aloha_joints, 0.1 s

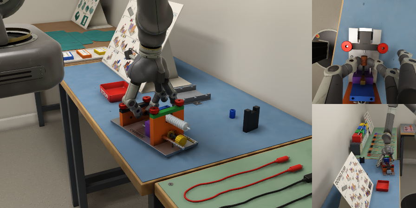R joints -3 41 10 129 25 13 -29, 434 139 64, -3 20 -98, 99 14 0, 12, tips 0 -19 175, 30 99 175, 0 17 177, -30 99 175. Torso joints 859. Camera -17 -755 494, 45 81 -38, 87 -49 -2
[-0.045, 0.713, 0.178, 2.257, 0.445, 0.221, -0.508, 0.08, 0.000, -0.019, 0.175, 0.030, 0.099, 0.175, 0.000, 0.017, 0.177, -0.030, 0.099, 0.175, 0.859]

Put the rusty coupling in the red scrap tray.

[-0.074, 0.659, 0.153, 2.271, 0.445, 0.270, -0.519, 0.00, 0.000, -0.010, 0.172, 0.030, 0.099, 0.175, 0.000, 0.005, 0.172, -0.030, 0.099, 0.175, 0.859]
